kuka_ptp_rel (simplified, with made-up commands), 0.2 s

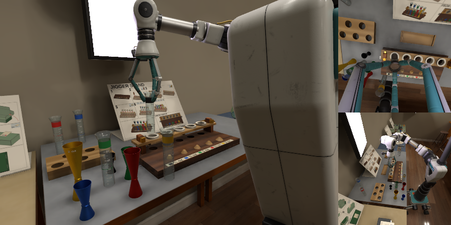R joints 120 37 -92 94 -71 100 -1, 516 -95 220, 0 0 -100, -50 -87 0, 25, tips 0 -19 198, 17 10 199, -16 10 198. Torso joints 251. Base. Camera -12 303 308, 71 -67 -21, -69 -72 -3

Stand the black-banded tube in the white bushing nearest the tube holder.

PTP_REL {A1 -0.01, A2 -0.03, A3 -0.06, A4 0.47, A5 0.06, A6 0.13, A7 0.45}
GRIP(10.6)
